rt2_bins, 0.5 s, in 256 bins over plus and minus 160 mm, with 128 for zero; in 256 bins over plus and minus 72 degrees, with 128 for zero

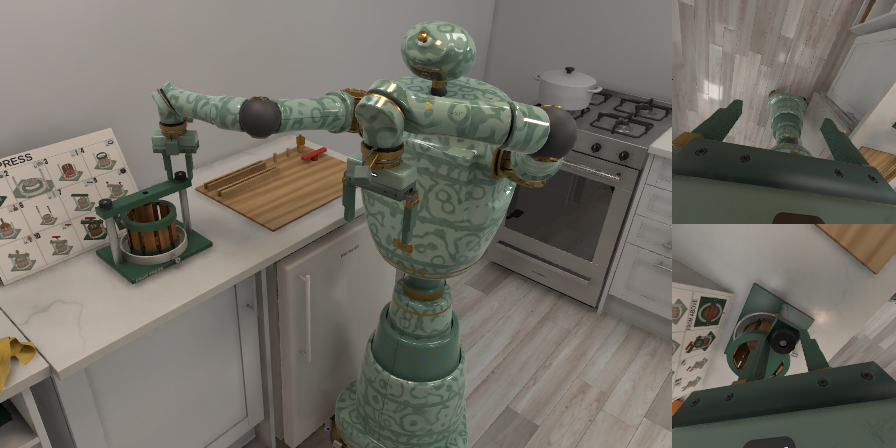R 382 -570 200, 0 0 -100, -62 78 0, 43. L 505 145 379, 0 0 -100, 0 -100 0, 110. Base. Camera 1223 599 894, -68 -52 -52, -61 79 2

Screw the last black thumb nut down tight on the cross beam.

0 127 128 128 128 128 232 156 128 128 128 128 128 128 0 128 128 128
